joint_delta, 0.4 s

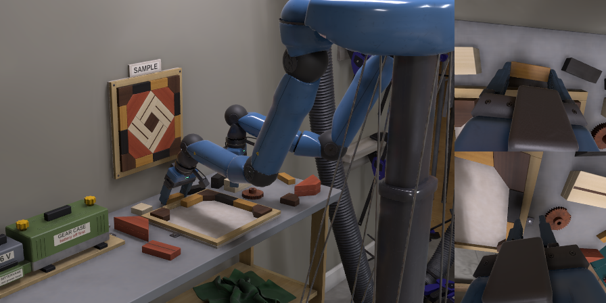R joints -26 18 92 0 -111 1, 491 -16 74, 0 -1 -100, 41 -91 0, 36. L joints -10 19 76 -2 -69 5, 648 121 22, 45 -5 -89, -10 -99 0, 77. Torso joints 752. Base. Camera -868 1646 852, 61 -73 -30, -76 -64 0

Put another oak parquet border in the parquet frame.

R531530456502513357500 L501501496503504494514 B500500500
